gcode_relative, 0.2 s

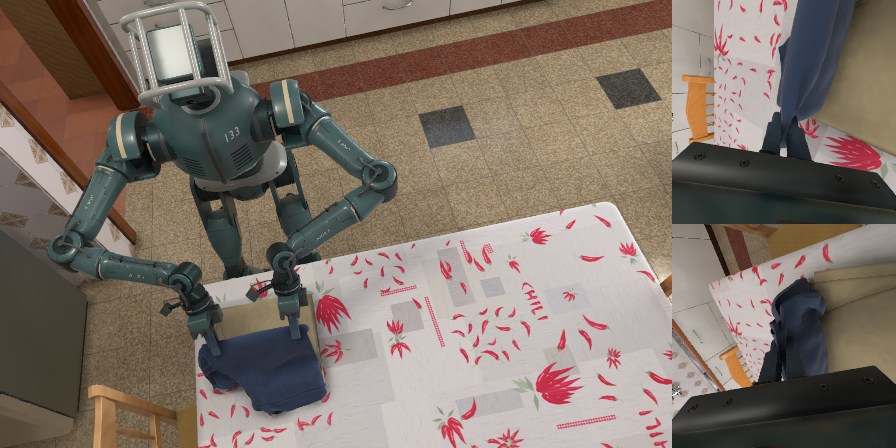R 571 -83 178, 58 7 -81, -82 -2 -58, 8. L 569 119 176, 58 -6 -81, -81 0 -58, 9. Base. Camera 1037 280 1404, -52 -1 -85, 17 98 -11

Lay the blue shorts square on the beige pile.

T1 G91 G1 X-14.0 Y0.2 Z-9.2 A-0.3 B-2.1 C0.0 S4.7
T2 G91 G1 X-13.7 Y0.5 Z-9.5 A-0.2 B-2.0 C0.0 S5.2
